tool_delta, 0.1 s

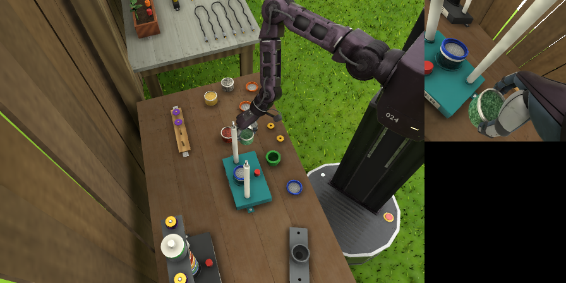R 28 985 669, -1 100 0, -94 -1 -34, 52, tips 13 7 104, 20 72 105, 5 72 105, -8 34 48, -18 34 44. Base. Camera 1099, -9 83 55, 99 10 0

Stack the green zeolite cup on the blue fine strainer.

R551487494501500494485t501512499i500494500m500493499r500500501l500500500 B500500500
